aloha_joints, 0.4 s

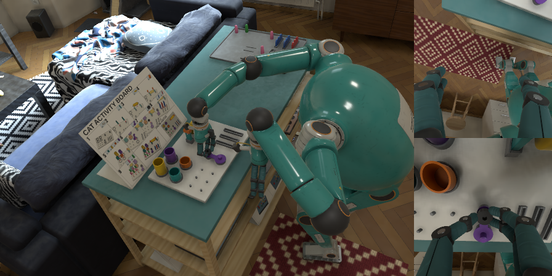R joints 133 4 -75 46 96 -94 169, 503 197 856, 0 -1 -100, -15 -99 1, 17, tips 0 -16 145, 12 18 146, -12 18 146. L joints 136 132 -61 135 -47 114 -46, 241 378 1007, 0 0 -100, 0 -100 0, 126, tips 0 75 145, 12 -74 147, -12 -74 147. Torso joints 328. Base. Camera 75 1052 1923, 30 -62 -72, -94 -29 -14
[2.368, 2.298, -1.059, 2.363, -0.827, 1.997, -0.810, 1.00, 0.000, 0.075, 0.145, 0.012, -0.074, 0.147, -0.012, -0.074, 0.147, 2.320, 0.067, -1.310, 0.797, 1.677, -1.634, 2.948, 0.13, 0.000, -0.016, 0.145, 0.012, 0.018, 0.146, -0.012, 0.018, 0.146, 0.328, 0.000, 0.000, 0.000]

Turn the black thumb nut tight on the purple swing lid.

[2.368, 2.297, -1.059, 2.362, -0.828, 1.997, -0.810, 1.00, 0.000, 0.075, 0.145, 0.012, -0.074, 0.147, -0.012, -0.074, 0.147, 2.321, 0.066, -1.310, 0.792, 1.675, -1.635, 2.937, 0.03, 0.000, -0.017, 0.145, 0.012, 0.019, 0.146, -0.012, 0.019, 0.146, 0.328, 0.000, 0.000, 0.000]
